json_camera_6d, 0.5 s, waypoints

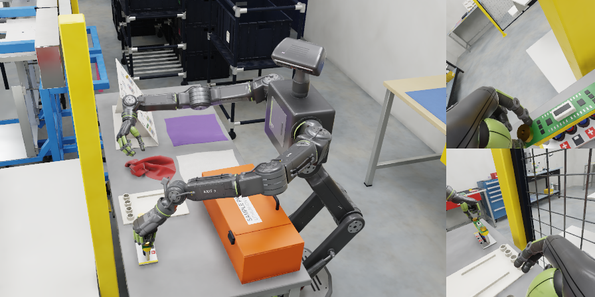R -346 8 1988, 52 85 -6, -61 32 -73, 40, tips 15 19 125, 24 74 125, 7 74 125, -10 40 66, -22 39 59. L -253 306 1627, -3 83 55, 96 -13 26, 2, tips 3 -34 125, 28 -59 125, 6 -44 75, -10 -41 67, -21 -40 60. Base. Camera 1257, 3 -83 -55
{"right": {"position": [-0.346, 0.008, 1.988], "rotation": [0.606, -0.410, -0.682, -0.606, 0.318, -0.729], "gripper": 0.040, "thumb": [0.015, 0.019, 0.125], "index": [0.024, 0.074, 0.125], "middle": [0.007, 0.074, 0.125], "ring": [-0.010, 0.040, 0.066], "little": [-0.022, 0.039, 0.059]}, "left": {"position": [-0.253, 0.306, 1.627], "rotation": [-0.289, -0.536, 0.793, 0.957, -0.135, 0.257], "gripper": 0.002, "thumb": [0.003, -0.034, 0.125], "index": [0.028, -0.059, 0.125], "middle": [0.006, -0.044, 0.075], "ring": [-0.010, -0.041, 0.067], "little": [-0.021, -0.040, 0.060]}, "base": [0.000, 0.000, 0.000]}

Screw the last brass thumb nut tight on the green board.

{"right": {"position": [-0.346, 0.008, 1.987], "rotation": [0.606, -0.409, -0.682, -0.606, 0.319, -0.729], "gripper": 0.040, "thumb": [0.015, 0.019, 0.125], "index": [0.024, 0.074, 0.125], "middle": [0.007, 0.074, 0.126], "ring": [-0.010, 0.040, 0.065], "little": [-0.021, 0.039, 0.059]}, "left": {"position": [-0.253, 0.307, 1.627], "rotation": [-0.288, -0.536, 0.793, 0.957, -0.135, 0.257], "gripper": 0.013, "thumb": [0.005, -0.025, 0.125], "index": [0.024, -0.068, 0.125], "middle": [0.006, -0.044, 0.074], "ring": [-0.010, -0.041, 0.066], "little": [-0.021, -0.040, 0.060]}, "base": [0.000, 0.000, 0.000]}
